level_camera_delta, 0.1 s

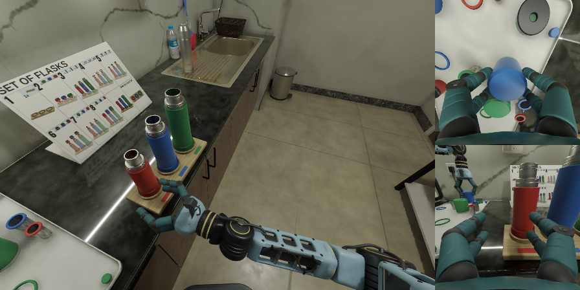R -159 430 204, -91 0 41, 41 0 91, 69, tips 19 -42 131, 19 43 132, -19 42 131, -19 -43 132. L -614 422 132, 0 100 0, 18 0 98, 45, tips 19 30 130, 19 -31 131, -19 -31 131, -19 30 131. Base. Camera 1367, 0 74 68, 100 0 0

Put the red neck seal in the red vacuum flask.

R500500500500500500499t500500500i500500500m500501500r500500500 L516512509501509499485t500485496i500524494m500524494r500477494 B500500500
